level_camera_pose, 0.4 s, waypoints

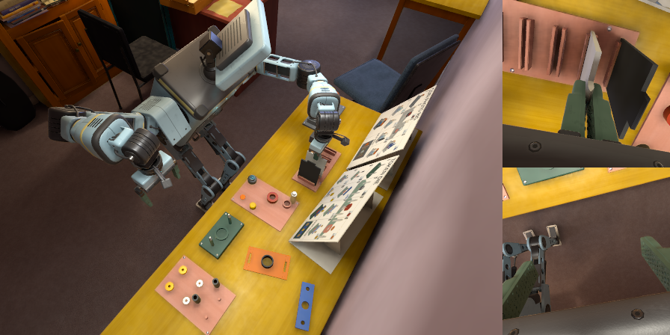R -283 779 452, 0 100 0, -58 0 -81, 110. L 259 976 716, 0 100 0, -58 0 -82, 5. Base. Camera 1112, -1 83 56, 100 1 0
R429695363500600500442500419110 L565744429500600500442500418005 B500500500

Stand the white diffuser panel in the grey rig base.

L566733432500600500442500418000
